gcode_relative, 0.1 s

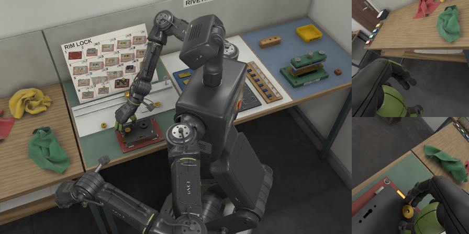R 398 9 873, 0 0 -100, 53 85 0, 34, tips 15 23 125, 24 71 126, 6 71 125, -10 40 66, -21 39 60. L 300 484 1101, 0 -1 -100, -100 0 0, 36, tips 15 -21 125, 24 -72 126, 6 -72 126, -10 -40 66, -22 -39 60. Base. Camera -233 861 2169, 27 -59 -76, -92 -39 -2

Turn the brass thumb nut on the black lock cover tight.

T1 G91 G1 X-0.2 Y0.4 Z-0.5 A0.0 B0.0 C0.0 S21.9
T2 G91 G1 X0.0 Y0.0 Z0.0 A0.0 B0.0 C0.0 S36.5
